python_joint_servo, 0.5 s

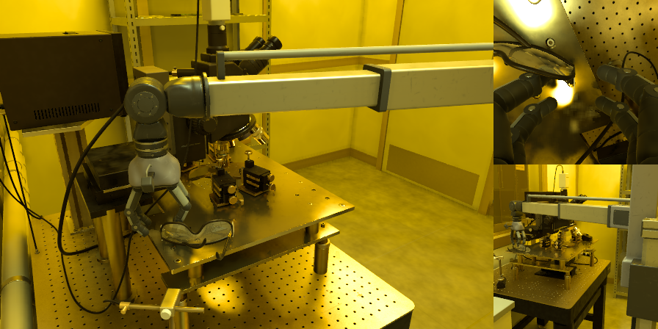R joints -71 286 298 0 -90 5, 398 1005 1018, 0 0 -100, 41 91 0, 42, tips 18 -29 147, 18 29 147, -18 29 147, -18 -29 147. Torso joints 934. Camera -242 1179 1406, 80 -46 -38, -51 -86 -1
arm.servo_j([-1.238, 0.286, 0.298, -0.003, -1.571, 0.086])
arm.gripper.move(0.042)
arm.move_thumb(0.018, -0.029, 0.147)
arm.move_index(0.018, 0.029, 0.147)
arm.move_middle(-0.018, 0.029, 0.147)
arm.move_ring(-0.018, -0.029, 0.147)
torso.move(0.934)

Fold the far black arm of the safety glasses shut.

arm.servo_j([-1.236, 0.288, 0.300, -0.003, -1.571, 0.084])
arm.gripper.move(0.043)
torso.move(0.936)
